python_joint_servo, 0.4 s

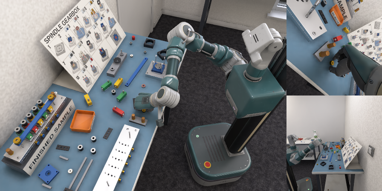R joints 123 8 -111 87 -93 95 -96, 556 14 15, -12 -32 -94, 95 -32 -1, 14, tips 15 26 124, 15 67 126, 6 44 75, -10 40 66, -21 39 60. Torso joints 439. Base. Camera 662 616 915, -10 -60 -79, -99 17 0
arm.servo_j([2.155, 0.135, -1.940, 1.526, -1.620, 1.666, -1.677])
arm.gripper.move(0.014)
arm.move_thumb(0.015, 0.026, 0.124)
arm.move_index(0.015, 0.067, 0.126)
arm.move_middle(0.006, 0.044, 0.075)
arm.move_ring(-0.010, 0.040, 0.066)
arm.move_little(-0.021, 0.039, 0.060)
torso.move(0.439)
base.move(0.000, 0.000, 0.000)

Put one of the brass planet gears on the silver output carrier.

arm.servo_j([2.154, 0.137, -1.941, 1.523, -1.618, 1.664, -1.683])
arm.gripper.move(0.008)
arm.move_thumb(0.015, 0.031, 0.124)
arm.move_index(0.016, 0.062, 0.125)
arm.move_middle(0.006, 0.044, 0.074)
arm.move_little(-0.021, 0.039, 0.059)
